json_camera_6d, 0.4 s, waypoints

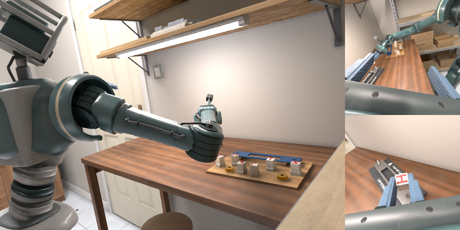R 161 40 1117, 15 22 96, 98 -14 -12, 23. L -311 -96 1158, 74 20 -64, -60 62 -50, 110. Base. Camera 1266, -15 -97 -17
{"right": {"position": [0.161, 0.040, 1.117], "rotation": [-0.103, -0.965, 0.240, 0.983, -0.136, -0.122], "gripper": 0.023}, "left": {"position": [-0.311, -0.096, 1.158], "rotation": [-0.297, -0.759, -0.580, -0.603, 0.620, -0.503], "gripper": 0.110}, "base": [0.000, 0.000, 0.000]}

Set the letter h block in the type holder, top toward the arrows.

{"right": {"position": [0.108, 0.036, 1.233], "rotation": [-0.329, -0.856, 0.399, 0.925, -0.207, 0.319], "gripper": 0.014}, "left": {"position": [-0.312, -0.096, 1.158], "rotation": [-0.297, -0.759, -0.579, -0.603, 0.620, -0.503], "gripper": 0.110}, "base": [0.000, 0.000, 0.000]}
